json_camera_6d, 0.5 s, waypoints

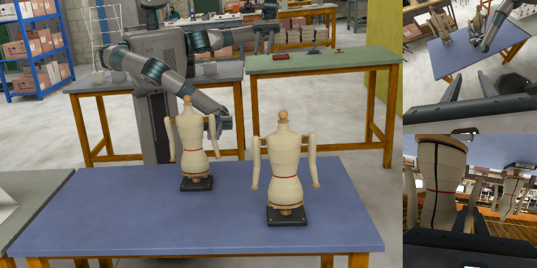R 46 7 1497, -13 37 -92, 99 -4 -16, 21. L 287 -390 1849, -21 93 -29, -90 -7 43, 49. Base. Camera 759, -10 -93 -36
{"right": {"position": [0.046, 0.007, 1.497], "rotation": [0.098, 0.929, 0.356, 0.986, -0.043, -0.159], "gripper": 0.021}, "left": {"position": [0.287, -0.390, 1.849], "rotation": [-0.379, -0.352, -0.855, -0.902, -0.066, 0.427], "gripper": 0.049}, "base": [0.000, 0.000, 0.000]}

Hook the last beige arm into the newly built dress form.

{"right": {"position": [0.045, 0.006, 1.500], "rotation": [0.097, 0.929, 0.357, 0.987, -0.042, -0.158], "gripper": 0.036}, "left": {"position": [0.287, -0.390, 1.849], "rotation": [-0.380, -0.352, -0.856, -0.902, -0.066, 0.427], "gripper": 0.049}, "base": [0.000, 0.000, 0.000]}
